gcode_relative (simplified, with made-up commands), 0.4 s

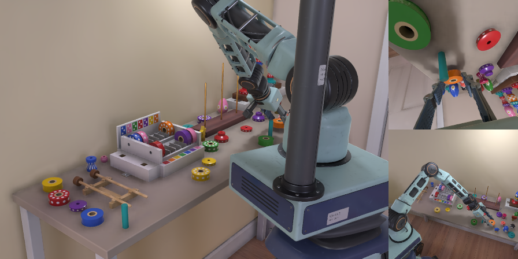R 581 -353 45, 27 -66 -71, 93 38 0, 51. Base. Camera -613 630 591, 82 -44 -36, -47 -88 1

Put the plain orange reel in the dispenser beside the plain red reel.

G91 G1 X-5.6 Y33.6 Z45.9 A3.9 B1.6 C-0.1 S46.4
